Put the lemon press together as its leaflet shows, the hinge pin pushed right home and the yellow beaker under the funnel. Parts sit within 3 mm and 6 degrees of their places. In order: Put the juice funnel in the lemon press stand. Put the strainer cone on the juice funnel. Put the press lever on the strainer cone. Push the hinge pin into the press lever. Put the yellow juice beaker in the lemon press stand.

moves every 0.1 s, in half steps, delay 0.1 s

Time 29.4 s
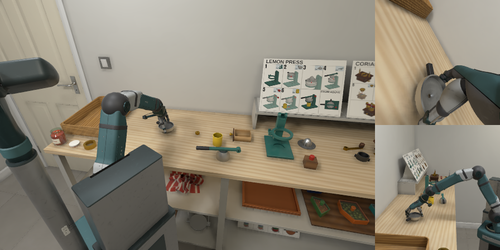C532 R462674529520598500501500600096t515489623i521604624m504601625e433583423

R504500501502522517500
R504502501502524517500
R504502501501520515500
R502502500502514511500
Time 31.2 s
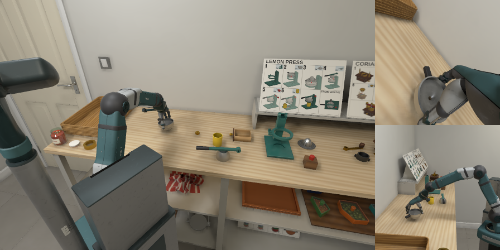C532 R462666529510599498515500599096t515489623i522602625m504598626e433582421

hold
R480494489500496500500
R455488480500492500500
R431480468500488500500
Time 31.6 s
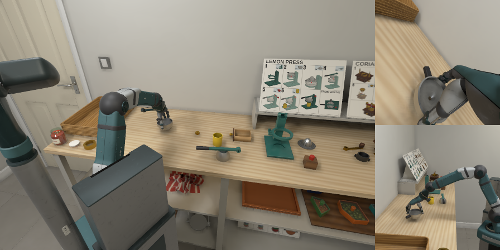C532 R459666528510599499513500599096t515489623i522602626m504598626e432582420

R414478462500486500500
R407476458500484500500
R405476458498482500500
R403476457498480500500
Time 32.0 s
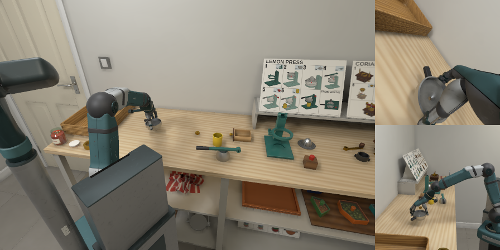C532 R442661519511599500502499600096t515489623i522602626m504598626e426577410

R401476457500480502500
R401474457500480502500
R401474459500480502500
R401476459498478502500
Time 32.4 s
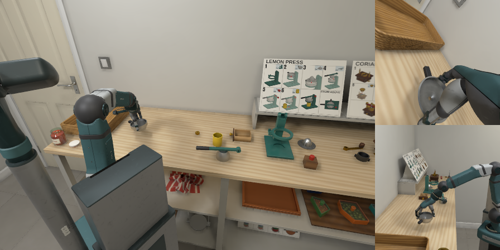C532 R422656510511599502487499599096t515489623i522602626m504598626e422575399

R399476457498478502500
R399474457500476502500
R399474457500476500500
R405476460500476500500t500535504i497481503m502484499
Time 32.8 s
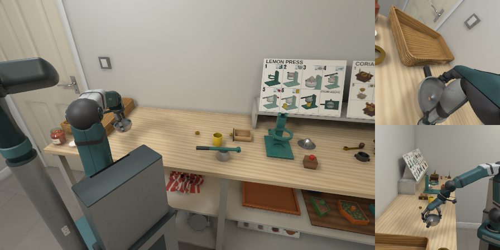C532 R402650501510599504471500596096t515489623i522602626m504598626e421574390

R412478462498478502500
R431484470498484502500
R451488481500490502500
R472494489500494502500i498482503m502486499
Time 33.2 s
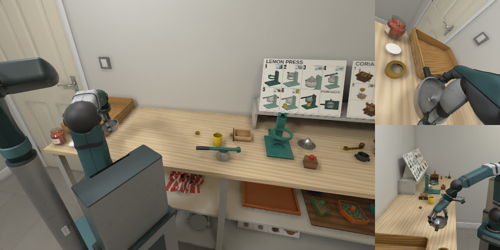C532 R387647494510599504458500591096t514487623i521601626m504597626e422573385

hold
hold
hold
hold
hold
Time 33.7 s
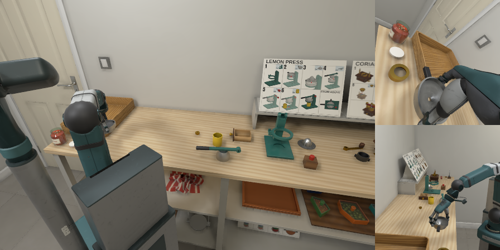C532 R384646493509599504457500590096t514487623i521601626m504597626e422573384

B500500504
B500500515
B500500531
R498498500 B500500546
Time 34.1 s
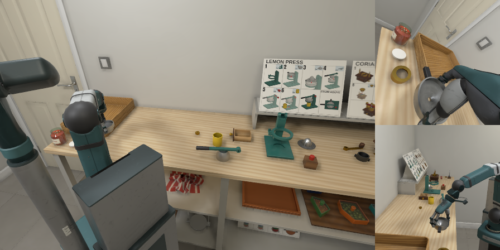C532 R381646492509599505454500589096t514487623i521601626m504597626e422573384

B500500558
R498500500t502537505i498483503 B500500566
B500500571
B500500571
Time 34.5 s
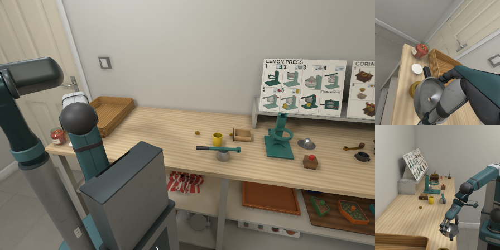C532 R361646481508599506439500579096t514487623i521601626m504597626e420573382

B500500567
B500500559
B500500547
B500500533
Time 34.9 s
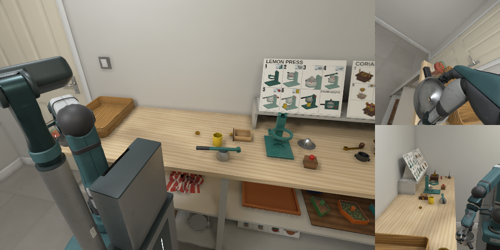C532 R342646465507599508425500566096t515487623i521601626m504597626e419573380

B500500517
R502498500
hold
R500500500
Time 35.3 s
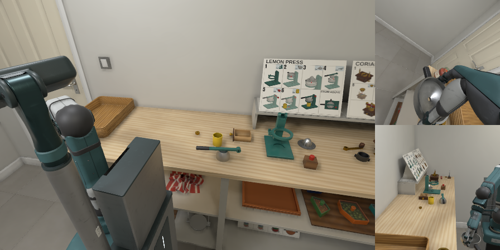C532 R338646461507599508422500563096t515487623i521601626m504597626e419573379

Rt502538505i497484503m501487500
hold
hold
hold
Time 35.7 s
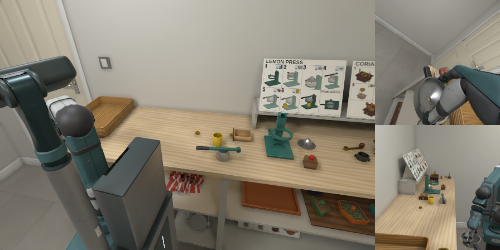C532 R338646461507599508422500563096t515487623i520601626m504597626e419573379

B497500500
B493500500
B488500500
B484500500
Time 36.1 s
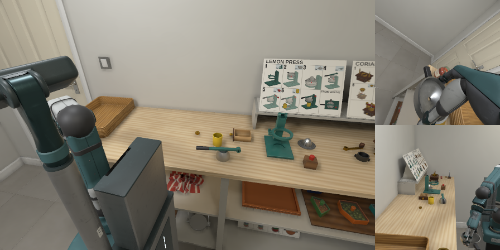C532 R340646460507599508422500563096t515487623i520601625m504597626e420573378

B480500500
B475500500
B470500500
B466500500
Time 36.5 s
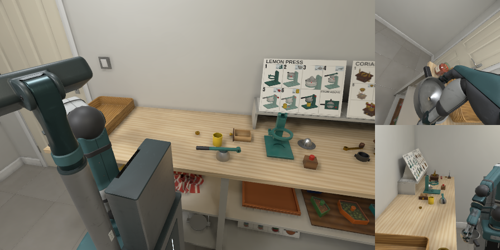C532 R349646458507599508422500563096t515487623i520601625m504597626e428573376

B462500500
B458500500
B454500500
B451500500
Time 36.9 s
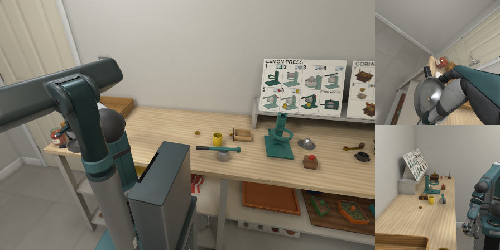C532 R365646453507599508422500563096t515487623i520601625m504597626e443573371

Rt500537504i499484503m501486499 B447500500
B444500500
B441500500
B438500500
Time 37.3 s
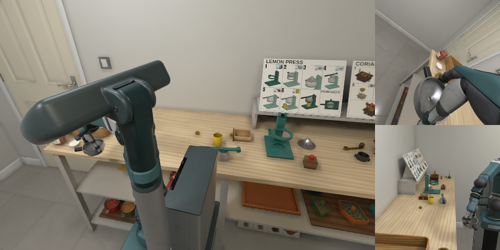C532 R388646446507599508422500563096t515488623i521602625m504597626e465573365

B435500500
B433500500
B431500500
B430500500
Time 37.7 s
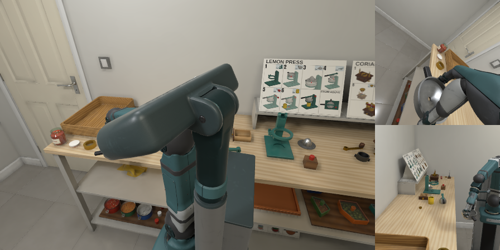C532 R415646438507599508422500563096t515488623i521602625m504597626e492573357

B428500500
B426500500
B425500500
B424500500
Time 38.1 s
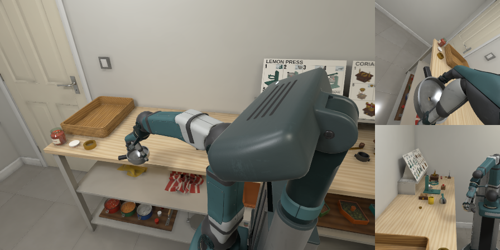C532 R445646429507599508422500563096t515488623i521602625m504597626e521573348

B423500500
B423500500
B424500500
B424500500
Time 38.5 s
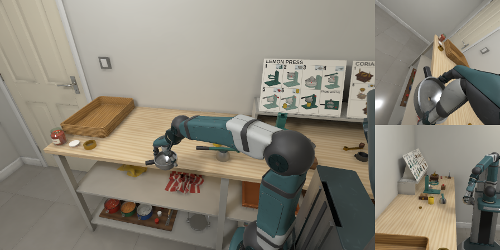C532 R476646420507599508422500563096t515488623i521602625m504597626e553573339

Rt499537504 B425500500
B426500500
B427500500
B429500500
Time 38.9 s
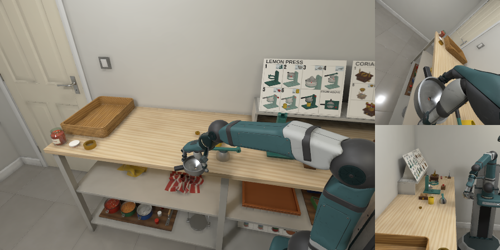C532 R503646412507599508422500563096t514488623i521602625m504598626e584573330

B430500500
B433500500
B435500500
B437500500
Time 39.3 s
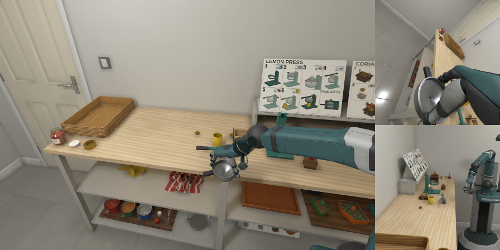C532 R536646402507599508422500563096t514488623i521602625m504598626e613573321

B440500500
B443500500
Rt502537504i498485503m501485499 B446500500
B450500499
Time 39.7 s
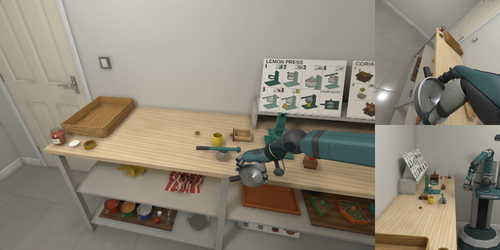C532 R560646395507599508422500563096t514488623i521602625m504598626e638573313

B453500499
B457500500
B461500500
B465500500
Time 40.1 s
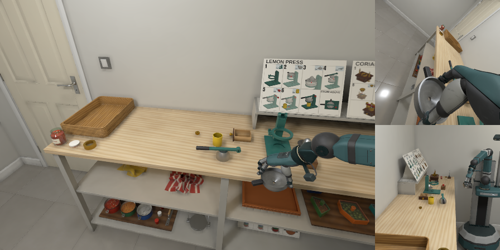C532 R577646390507599508422500563096t514488623i521602625m504598626e657573308

B470500500
B474500500
B478500500
B482500500
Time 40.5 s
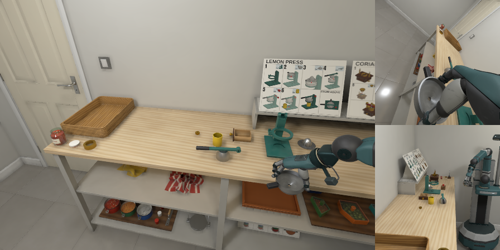C532 R591646386507599508422500563096t515488623i521602625m504598626e670573304

B487500500
B492500500
hold
B500500496
